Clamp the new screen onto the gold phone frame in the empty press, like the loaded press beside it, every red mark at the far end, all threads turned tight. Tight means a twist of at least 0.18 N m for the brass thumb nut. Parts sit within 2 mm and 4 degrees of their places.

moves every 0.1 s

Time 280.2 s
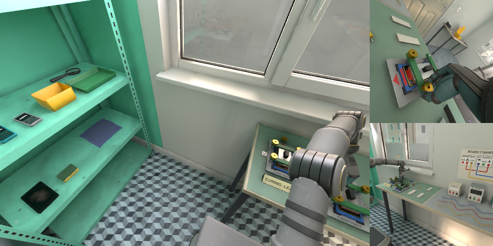C546 R633633307500600500502500400020t514522605i518556606m503553606e567578286 E526545

R500499501500478500500t500499500i500502500m500502500
R500500500500464500500t500498500i500502500m500502500
R501500500500449500500t500497500i500502500m500502500
R501499500500438499500t500496500i500504500m500507500
R500499500500431499500t499497500i500503500m500507499
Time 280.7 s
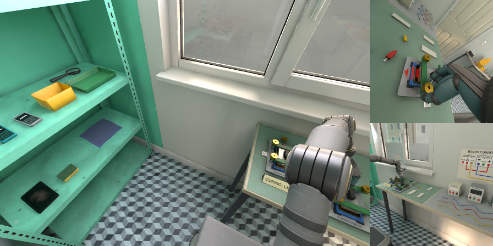C546 R633633307500600500560500420028t514519605i518560606m503559606e557567281 E526545

R499500500500429499500i500501500m500504500
R499500501500428500500m500501500
R499501501500430500500
R499500501500434500500
R499500500500438500500
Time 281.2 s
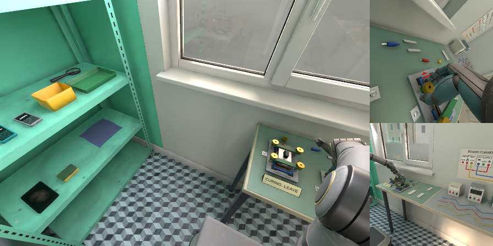C546 R632633307499600500600501506031t513517605i518561606m503561606e552553261 E526545

R500499500501444500500
R501499500501450499500
R503498499501455499500
R503499499501456499500e521500480
R502499500500454500500
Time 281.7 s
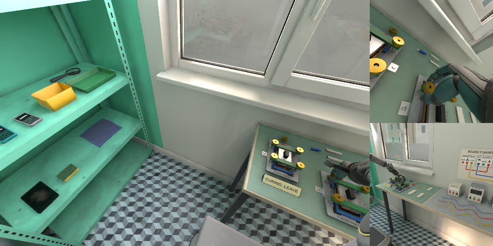C546 R632634307500600499572501569031t513517605i518561606m503561606e557550249 E526545

R502499501501450500500
R501498502501443500500e537511490
R501498502502437500500
R501498501502432501500
R501499500501429501500
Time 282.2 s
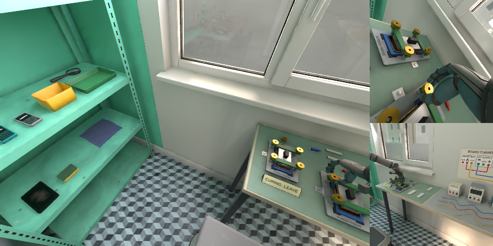C546 R632633308501600500496501600031t513517605i518561606m503561606e572555245 E526545

R501500500501428501500
R501501499500428500500
R501501499500429500500
R500501499500431500500
R500501499499448501500
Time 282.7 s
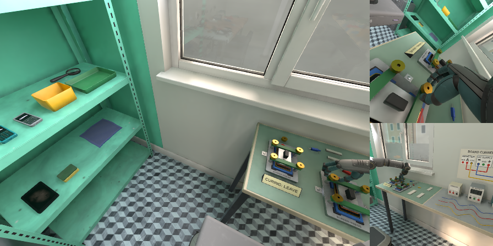C546 R633633307501600501413500549031t513517605i518561606m503561606e591573252 E526545

R500500499499470501500
hold
R500499499500497500500
hold
hold
hold
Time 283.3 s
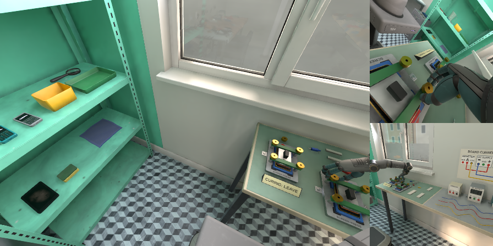C546 R633633307500600500406500533031t513517605i518561606m503561606e595579257 E526545

R500500501500501500500t499505500i500494500m500495500
Rm500494500
R500500500500502500500t500505500i500494500m500494500
R500500500500504500500t500500499i500493500m500494500
R500500500500510500500i500499500m500494500
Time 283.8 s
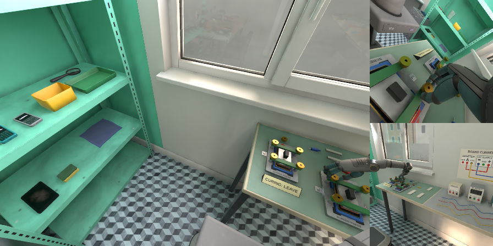C546 R633633307500600500407500536022t513520604i518555606m503554606e594579257 E526545

R500500500500518500500m500494500
R501500500500531500500t501508499i499494498m500499499
R501499500500544500500t501514498i499489497m501498498
R500499500500557500500t502518496i499486496m501495497
R500499500500567500500t502517495i499486495m501494497
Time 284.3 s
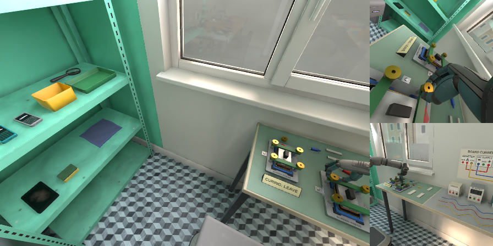C546 R633634307500600500439500579018t512522604i518553606m504553605e589569250 E526545

R500499500500573500500m500494497
R500499500500575500500t502517495
R500500499500576500500t503518495i499488496m500495498
R500500499500574500500
R500500499500564499500
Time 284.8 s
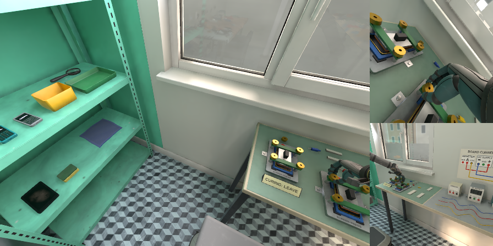C546 R633634307499600499540501592018t511523604i518554606m503553605e567553245 E526545

R500499499501553499500
R499500500501545499500
R499500500500542500500t504515495i499485495
R499500501500541500500e482499518
R499500501499541500500
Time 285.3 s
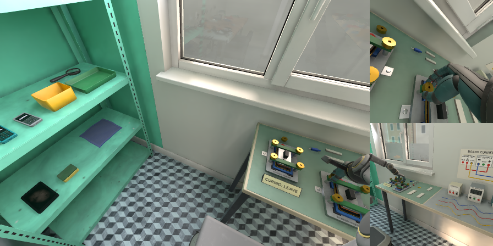C546 R633634307499600501588501548018t512524604i519554606m503554606e556550249 E526545

R499500501499542499500
R500500501499549499500
R500499501498560499500
R500499501498569499500
R500499501498574499500
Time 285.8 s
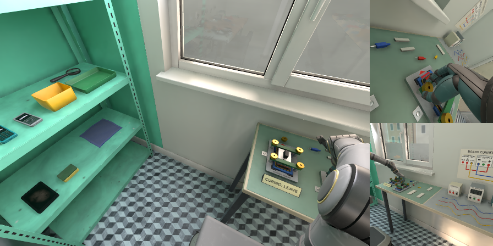C546 R633634307499600501596501471018t512523604i519554606m503553605e554553262 E526545

R500499501498576499500
R499499501498576500500
R499499501499575500500
R499499501499574501500
R499500501499558501500
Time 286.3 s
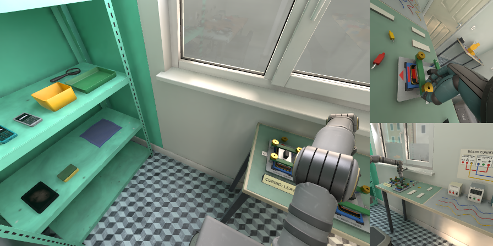C546 R633634307501600501520501402018t512523604i519553606m503553605e563570282 E526545

hold
R499499501499514501500
hold
hold
hold
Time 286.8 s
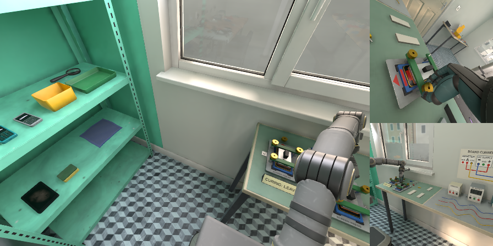C546 R633634307500600500499500400018t513523604i519553606m503553605e569578285 E526545

R499499501500496500500t503511497i499491497m500497499
R499500501500492500500t501503500i500498500m500499500
R499499502499480500500t500499500i500501500m500501500
R500500501499468500500t500498500i500501500m500501500
R500500501499452500500t499498500i500501500m500502500
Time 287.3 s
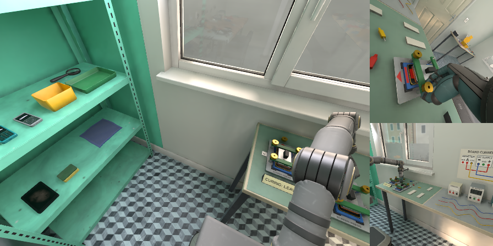C546 R633634307500600500523500403022t513521604i519557606m503555606e566574284 E526545

R500500501500440500500t499497500i500501500m500503500
R500499501500433500500t500495500i500507499m500507499
R499499500500430500500t500497500i499507498
R499500500500429500500t500499500i499504499m500504500
R499500501500429500500i499500500m500501500
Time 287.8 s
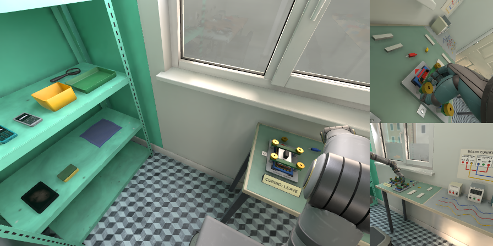C546 R633634307499600500593501463032t513517604i518563605m503562605e554557269 E526545

R499501501500432499500
R499500501501436500500
R500500500501442500500
R501499500501449499500e513495470
R502498499501454499500
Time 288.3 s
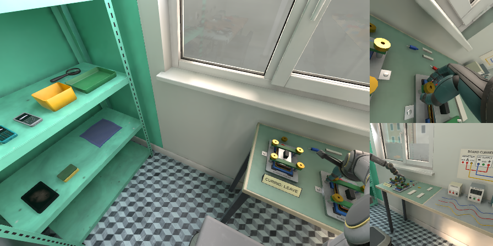C546 R632634307499600500589501546031t513517604i518561606m503561605e555551252 E526545

R502498499500456499500e520501477
R502499500500456500500
R502499501501454500500
R502499502502450501500
R502498502502442501500
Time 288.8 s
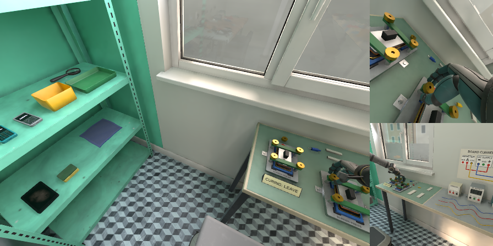C546 R632634307500600498542501591031t513517604i518561606m503561605e564552245 E526545

R501498501502435500500
R501499500501430500500
R501500500501429500500
R501500499500428500500
R501501499500429501500
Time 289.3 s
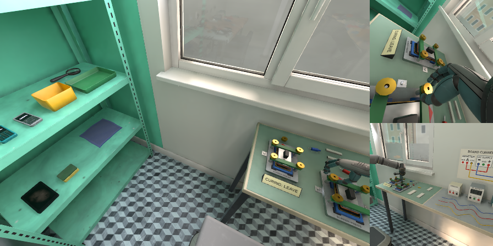C546 R633633308501600500447500585031t513518604i518561606m503561605e584563245 E526545

R501501499500429501500
R501501499500438501500
R500500499500459500500
R500499499499480500500
hold
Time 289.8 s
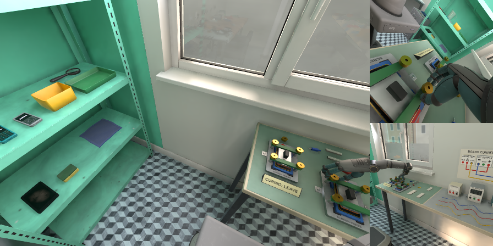C546 R633633307500600500406500534031t513518604i518561606m503561605e595580255 E526545

hold
R500500500
Rt500501500i500497500m500499500
Rt500504500i500494500m500495500
R500500500500501500500
R500500501500502500500t500504500i500494500m500495500
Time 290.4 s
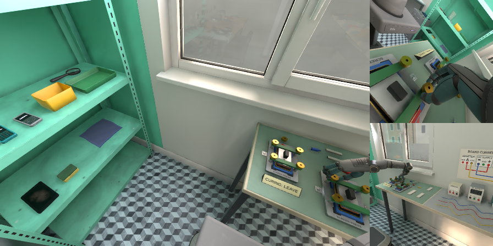C546 R633634307500600500406500534023t513521604i518556606m503557605e596580255 E526545

R500500500500503500500t500504500i500494500m500495500
R500500500500508500500t500499500i500499499m500495500
R500500500500516500500m500495500
R500500500500529500500t500503500i499495499m501500500
R500499500500541500500t501510498i499490498m501498498
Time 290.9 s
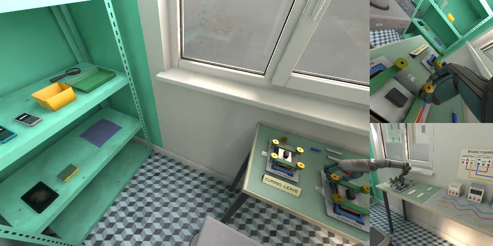C546 R633634307500600500415500553021t513521604i518554605m503554606e594576252 E526545

R500499500501555500500t501517496i499487497m500496498
R500499500500565500500t502518495i499486496m500494498
R500499500500572500500t502518495m500494498
R500500500500575500500
R500500500500576500500
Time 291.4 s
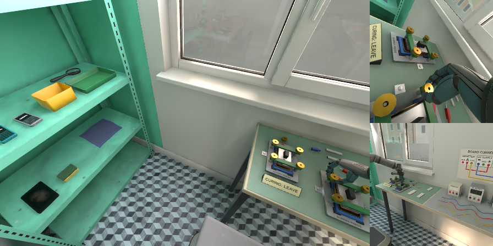C546 R632634307500600499494501600018t511522604i518552606m503553605e578559243 E526545

R500500499500575500500t504518494
R500500499500567499500
R500500499500556499500
R500500500501547499500t504516495i499485494
R500500500501543500500
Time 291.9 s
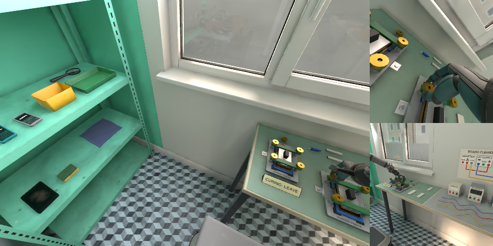C546 R633634307500600500573500569018t513523604i518554606m503554605e560551246 E526545

R499500501500542500500e481498519
R499500501499542500500
R499500501499543499500
R500500500498550499500
R500500500498561499500
